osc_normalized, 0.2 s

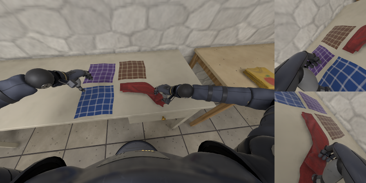R 454 -194 835, 5 3 -100, 85 52 6, 50, tips 14 15 124, 21 80 125, 4 80 125, -13 80 122, -28 83 109. L 497 262 972, 13 -5 -99, -93 34 -14, 69, tips 15 -4 124, 21 -89 125, 4 -89 125, -12 -89 122, -27 -90 109. Base. Head -5 55. Camera 122 -6 1393, 57 -5 -82, -9 -100 0

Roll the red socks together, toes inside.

[-0.016, -0.008, 0.038, 0.020, -0.025, -0.022, -0.22, 0.006, -0.016, 0.000, 0.000, 0.017, 0.000, 0.000, 0.018, 0.000, 0.000, 0.017, 0.000, 0.006, 0.012, 0.000, 0.000, 0.000, 0.000, 0.000, 0.000, 0.000, -0.45, 0.000, 0.000, 0.000, 0.000, 0.000, 0.000, 0.000, 0.000, 0.000, 0.000, 0.000, 0.000, 0.000, 0.000, 0.000, 0.000, 0.000, 0.000, 0.000, 0.000]
